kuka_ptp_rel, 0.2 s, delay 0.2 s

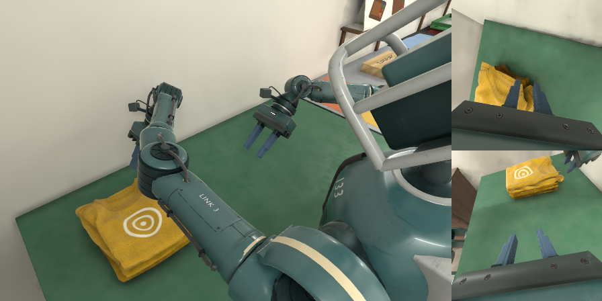R joints 75 52 -71 109 -65 60 -42, 437 -75 123, 0 77 -64, 100 0 0, 40. L joints 96 5 -101 43 73 -101 -139, 630 183 91, 9 52 -85, 14 -85 -51, 26. Torso joints 258. Base. Camera -24 410 638, 61 -50 -62, -65 -76 -1

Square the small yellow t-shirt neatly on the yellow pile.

R: PTP_REL {A1 0.06, A2 0.01, A3 0.02, A4 0.06, A5 0.01, A6 0.02, A7 0.09}
L: PTP_REL {A1 -1.68, A2 -4.73, A3 -1.90, A4 -7.91, A5 -1.63, A6 -0.53, A7 -2.64}
